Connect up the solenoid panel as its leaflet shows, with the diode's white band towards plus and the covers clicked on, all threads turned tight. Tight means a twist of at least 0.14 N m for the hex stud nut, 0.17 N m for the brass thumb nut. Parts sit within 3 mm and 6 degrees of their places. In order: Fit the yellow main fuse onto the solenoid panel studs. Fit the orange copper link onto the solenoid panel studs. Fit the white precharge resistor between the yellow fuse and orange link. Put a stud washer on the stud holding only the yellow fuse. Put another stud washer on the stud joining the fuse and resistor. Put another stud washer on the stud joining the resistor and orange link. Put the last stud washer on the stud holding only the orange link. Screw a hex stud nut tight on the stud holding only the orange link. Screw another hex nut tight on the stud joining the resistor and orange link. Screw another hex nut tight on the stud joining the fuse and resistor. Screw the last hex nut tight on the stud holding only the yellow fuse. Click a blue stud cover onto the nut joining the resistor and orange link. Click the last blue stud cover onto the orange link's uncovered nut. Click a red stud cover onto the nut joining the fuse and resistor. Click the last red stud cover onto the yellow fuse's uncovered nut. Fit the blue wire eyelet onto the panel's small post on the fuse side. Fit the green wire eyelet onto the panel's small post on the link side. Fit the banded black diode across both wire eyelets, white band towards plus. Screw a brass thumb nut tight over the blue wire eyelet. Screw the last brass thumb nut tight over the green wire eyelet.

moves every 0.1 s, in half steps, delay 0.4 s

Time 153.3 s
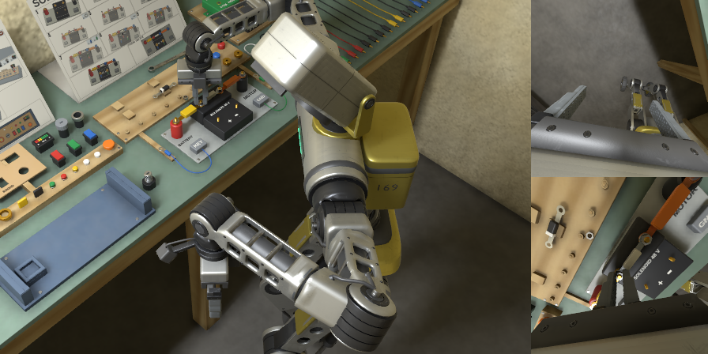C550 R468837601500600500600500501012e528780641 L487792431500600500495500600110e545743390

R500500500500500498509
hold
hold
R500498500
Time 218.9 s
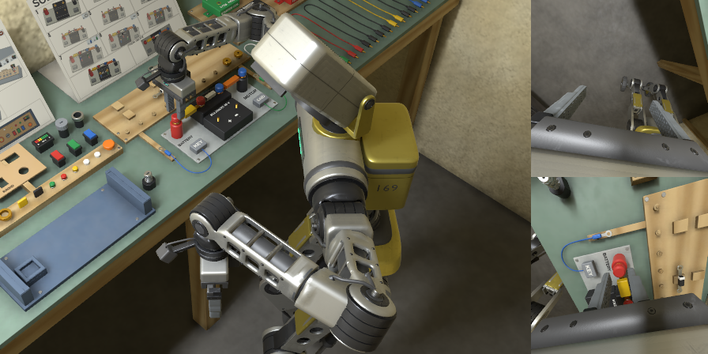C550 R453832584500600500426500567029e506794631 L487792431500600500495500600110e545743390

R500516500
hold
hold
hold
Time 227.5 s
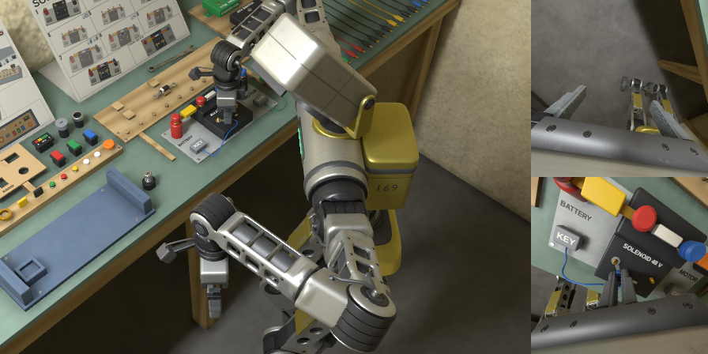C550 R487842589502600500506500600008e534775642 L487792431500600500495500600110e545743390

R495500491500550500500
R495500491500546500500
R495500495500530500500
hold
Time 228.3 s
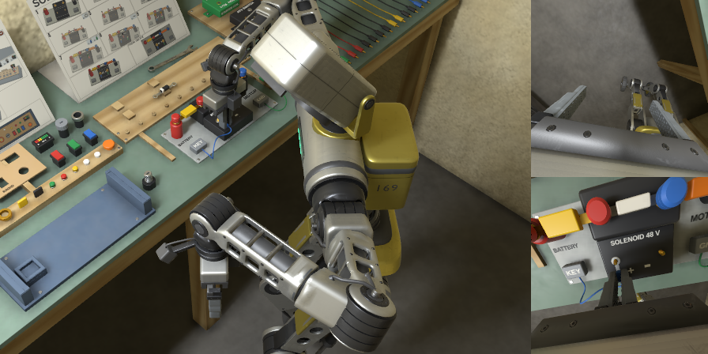C550 R485842585501600498567500574008e530778641 L487792431500600500495500600110e545743390

hold
hold
hold
hold
hold
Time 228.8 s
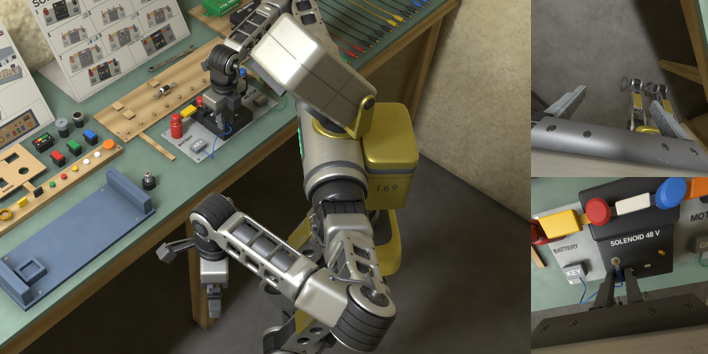C550 R485842585501600498567500574019e530778641 L487792431500600500495500600110e545743390

hold
hold
hold
hold
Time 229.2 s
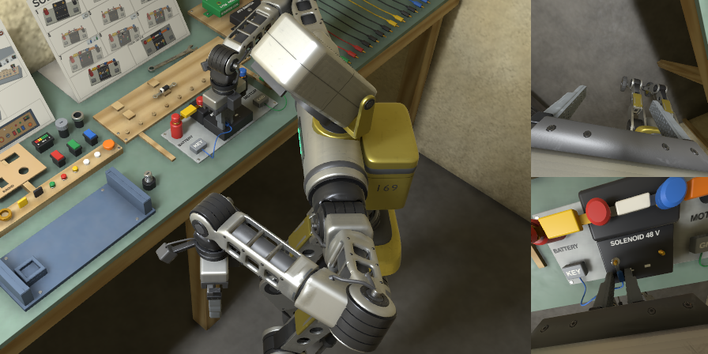C550 R485842585501600498567500574019e530778641 L487792431500600500495500600110e545743390

R500488500
R503474504498500498500
R515468530497500496500
R527472561e580440504
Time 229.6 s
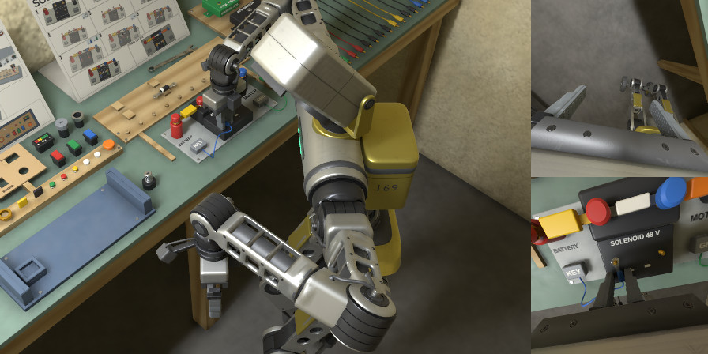C550 R485842585501600498567500574019e530778641 L487792431500600500495500600110e545743390

R536478577498500498500e596434493
R539484583e599438485
R537486585498498498500
R540486587497498496500
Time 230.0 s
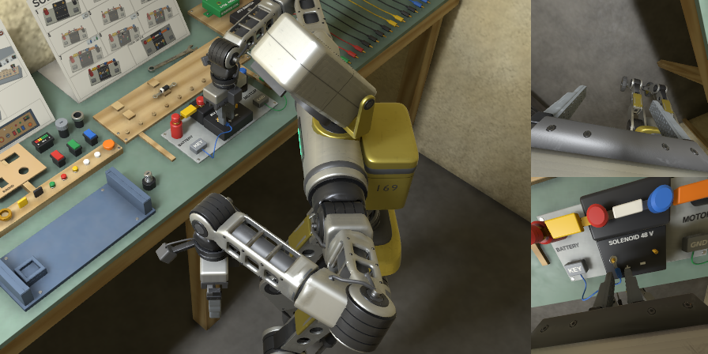C550 R486838588503600497567500574019e534775642 L486792431500600500495500600110e545743390

R540486587
R539488585500500498500
R537494585500500498500
R537506583498498498500e536494482
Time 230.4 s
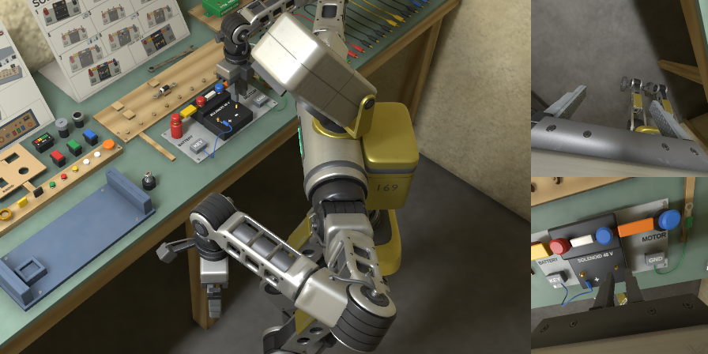C550 R495834606504600496567501575019e555761639 L487792431500600500495500600110e545743390

R531532570497498496500
R525556555
R516556538500500498500
R512542523500500498500
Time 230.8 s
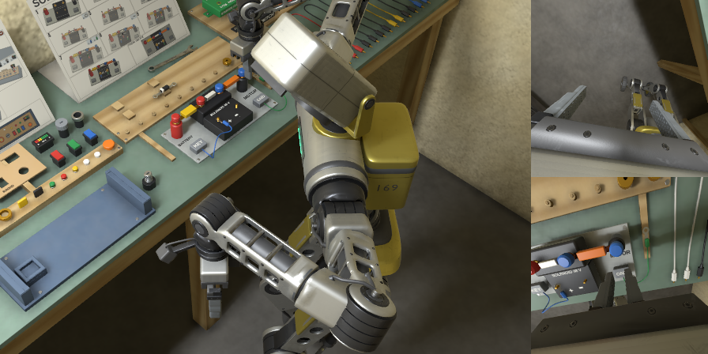C550 R503831625506600494567500574019e568753633 L487792431500600500495500600110e545743390

R505522509
hold
hold
hold
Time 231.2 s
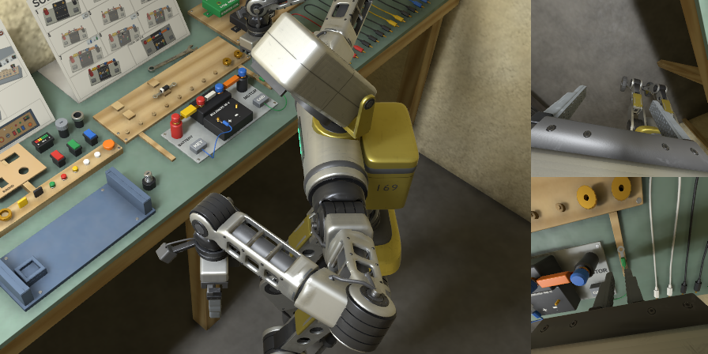C550 R509841638508599492566501575019e569755633 L487792431500600500495500600110e545743390

R500500500
R500502500
R500516502500504500500
R500532502500506500500
R500532502
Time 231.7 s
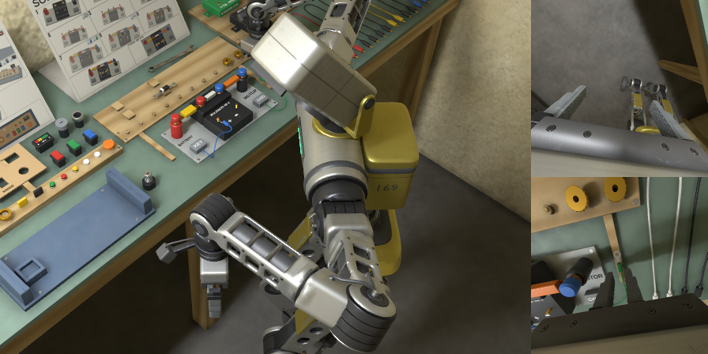C550 R510844639508599493566500575019e568755634 L487792431500600500495500600110e545743390

R500524502
R500512500
hold
hold
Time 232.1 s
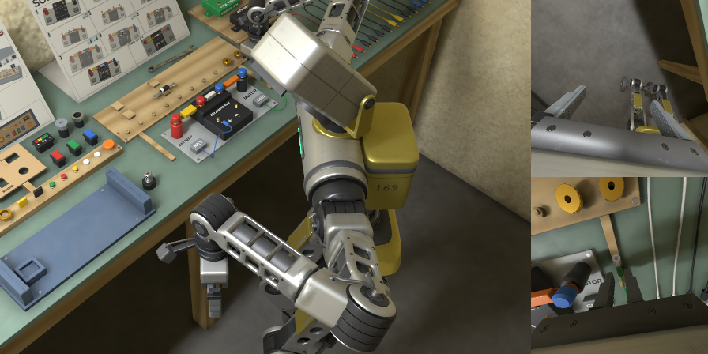C550 R510848639508599492568500573019e567756634 L487792431500600500495500600110e545743390

R500500500500500500481
hold
hold
hold
R500496500
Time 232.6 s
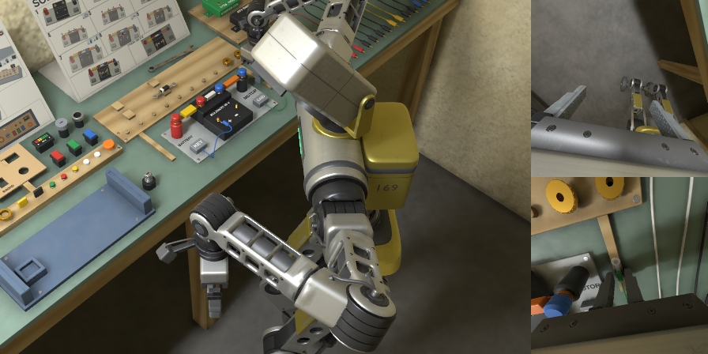C550 R510850639508599492568500573019e565757635 L487792431500600500495500600110e545743390

R500480500
R500460498500502500500e519496491
R494440485500512500500
R487428470500524500500
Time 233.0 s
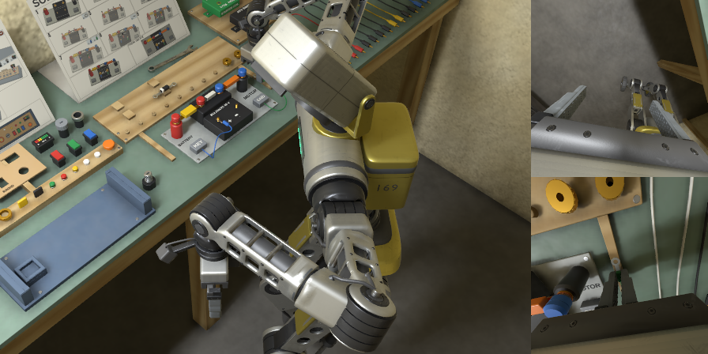C550 R510850639508599492568500573008e565757635 L487792431500600500495500600110e545743390

R479432455500536498500
R473446441498546498500
R467474430498556500500
R464498423500562500500e474506512
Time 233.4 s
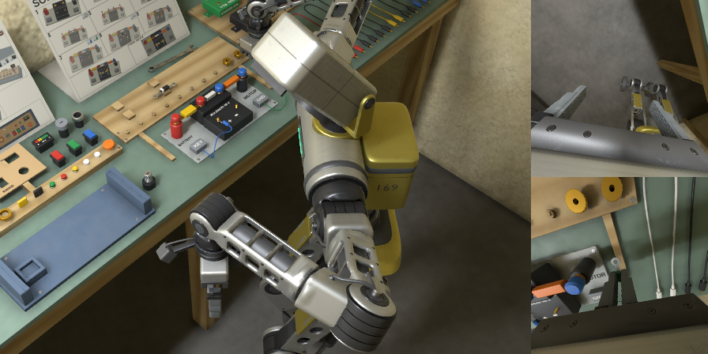C550 R509840637507599492573500569008e569755633 L487792431500600500495500600110e545743390

R461512417500564500500e467514519
R461516419498566500500e459518520
R463518419498566500500
R464518423500564500500
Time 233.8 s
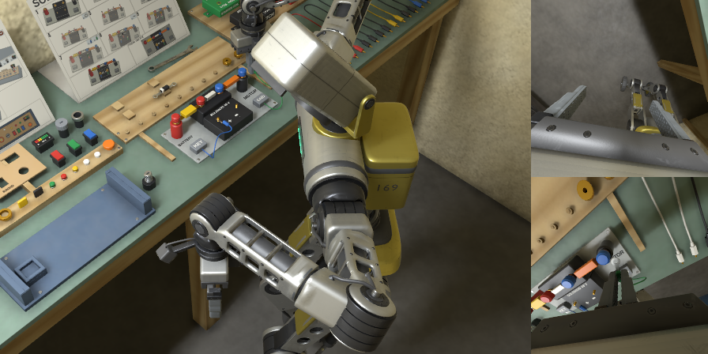C550 R502831623504599490593500537008e569752632 L487792431500600500495500600110e545743390

R470516434500554500500
R476512451498540500500
R488506474498522500500
R497500492500508500500
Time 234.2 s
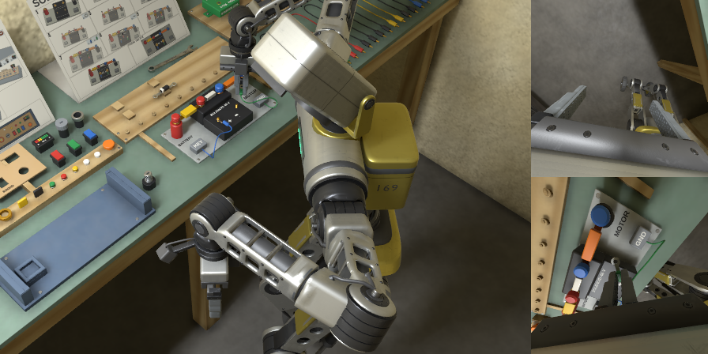C550 R494834605499599489599500490008e560756637 L487792431500600500495500600110e545743390

hold
R500500500
hold
R500502500
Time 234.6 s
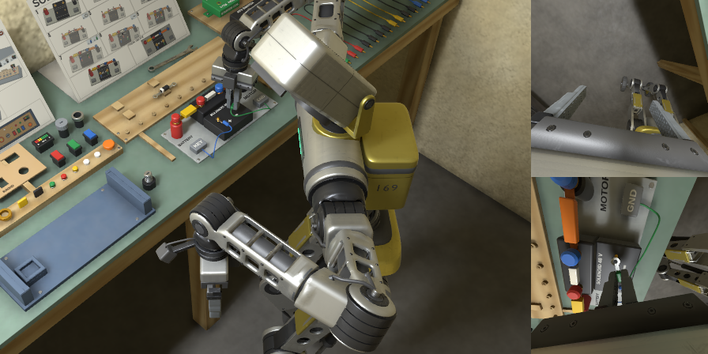C550 R490836597496599489594500466008e550761640 L487792431500600500495500600110e545743390

R500510500
R500520500
R500520500
R500516500
R500516500
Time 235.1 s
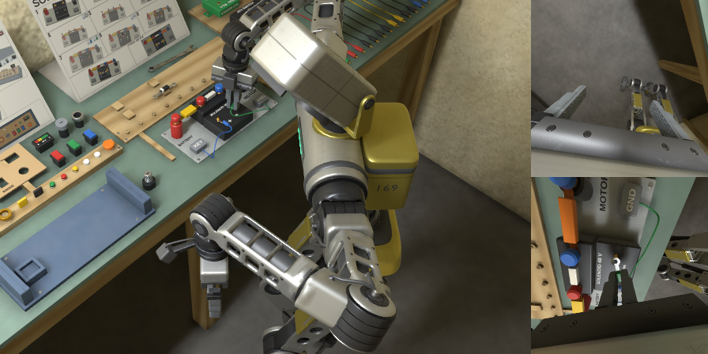C550 R490837596496599490594500465008e550761640 L487792431500600500495500600110e545743390

R500516500
hold
R500502500
hold
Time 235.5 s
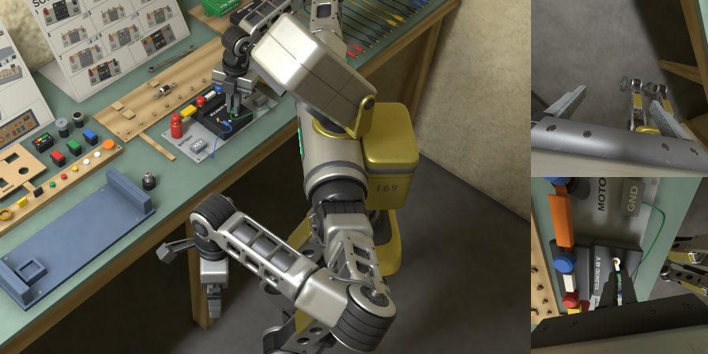C550 R490841597496599490594500465008e549762640 L487792431500600500495500600110e545743390

hold
R506500499500478500500
R510500497500456500500
R512500498500450500500
R512502498500450500500
R512502500500448500500
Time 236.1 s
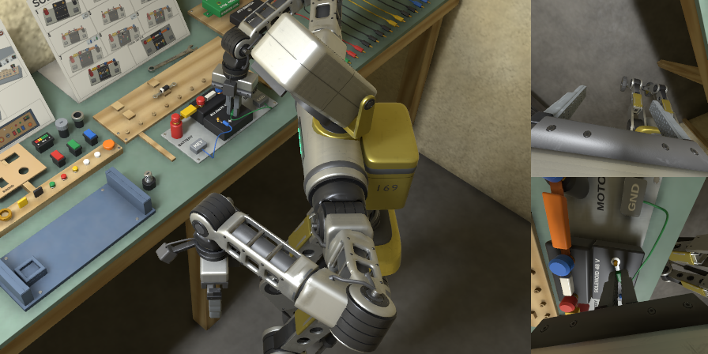C550 R490842597496599490594500465008e548763641 L487792431500600500495500600110e545743390

R512502502500448500500
R513502504500448500500
R513502504500448500500e504506501
R511502506500450500500
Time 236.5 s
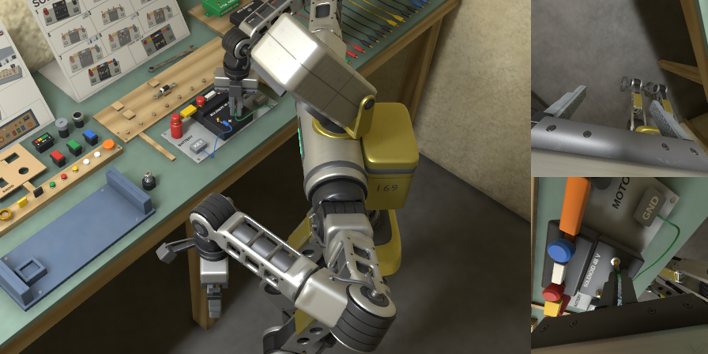C550 R492842596500599489600500500008e548762640 L487792431500600500495500600110e545743390

R509502507500450500500
R509502509502448500500
R509502509500452500500
R505502505500470500500
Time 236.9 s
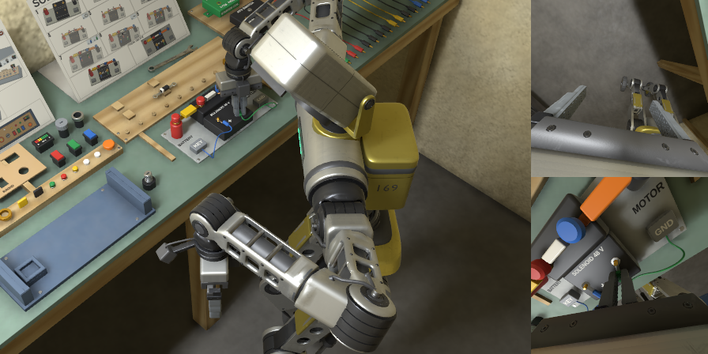C550 R495842596504599490592500539008e548762640 L487792431500600500495500600110e545743390

R503502504
hold
hold
R500502500500502500511
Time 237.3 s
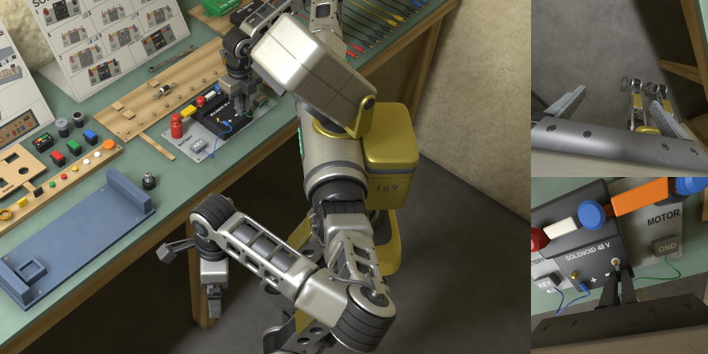C550 R497842598508599492571500571008e548762640 L487792431500600500495500600110e545743390

hold
R500502502
hold
hold
